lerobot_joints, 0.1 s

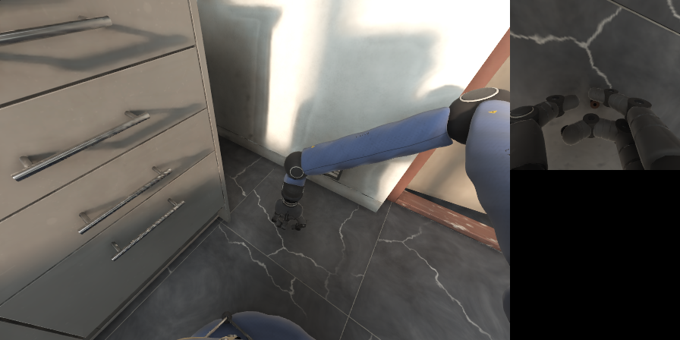R joints 89 20 -124 107 -57 -12 95, 635 -32 34, 3 1 -100, 18 98 2, 1, tips 0 -37 167, 15 -2 169, -15 -25 119. Torso joints 48. Base. Head 10 45. Camera 134 12 866, 69 12 -71, 17 -99 0
{"j1.pos": 89.1, "j2.pos": 19.8, "j3.pos": -123.6, "j4.pos": 106.8, "j5.pos": -56.6, "j6.pos": -12.1, "j7.pos": 94.6, "grip.pos": 1, "thumb_x.pos": 0.0, "thumb_y.pos": -37.0, "thumb_z.pos": 167.0, "index_x.pos": 15.2, "index_y.pos": -1.6, "index_z.pos": 168.9, "middle_x.pos": -15.2, "middle_y.pos": -25.1, "middle_z.pos": 118.9, "t1.pos": 48.3, "forward.pos": 0.0, "left.pos": 0.0, "turn_left.pos": 0.0, "pan.pos": 9.9, "tilt.pos": 45.1}

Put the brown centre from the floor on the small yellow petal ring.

{"j1.pos": 89.2, "j2.pos": 20.3, "j3.pos": -124.5, "j4.pos": 109.7, "j5.pos": -54.9, "j6.pos": -18.5, "j7.pos": 95.4, "grip.pos": 0, "thumb_x.pos": 0.0, "thumb_y.pos": -36.6, "thumb_z.pos": 167.8, "index_x.pos": 15.2, "index_y.pos": -1.0, "index_z.pos": 169.7, "middle_x.pos": -15.2, "middle_y.pos": -25.0, "middle_z.pos": 118.9, "t1.pos": 48.1, "forward.pos": 0.0, "left.pos": 0.0, "turn_left.pos": 0.0, "pan.pos": 9.8, "tilt.pos": 45.1}
